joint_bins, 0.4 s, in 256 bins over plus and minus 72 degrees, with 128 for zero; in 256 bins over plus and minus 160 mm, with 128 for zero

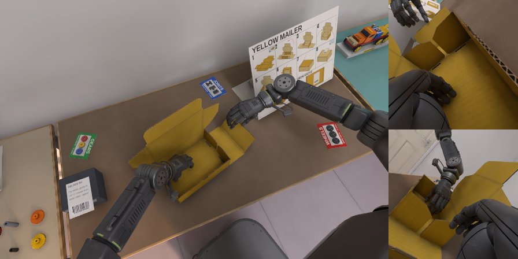R joints 23 50 -34 80 121 -64 -89, 475 -228 92, 9 45 -89, 16 87 46, 47, tips 13 11 104, 18 70 106, 3 71 105, -10 71 102, -23 73 92. L joints 55 31 -89 85 81 -37 -32, 467 23 14, -1 -1 -100, -20 98 -1, 57, tips 12 -4 104, 18 -75 106, 3 -72 105, -11 -74 102, -23 -76 91. Torso joints 774. Base. Camera 245 107 793, 39 -25 -89, -58 -81 -3

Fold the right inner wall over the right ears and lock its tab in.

128 130 130 125 129 124 126 124 126 123 130 128 128 128 128 128 128 128 128 128 128 128 128 128 128 128 128 127 128 129 178 128 128 128 128 128 128 128 128 128 128 128 128 128 128 128 128 128 128 128
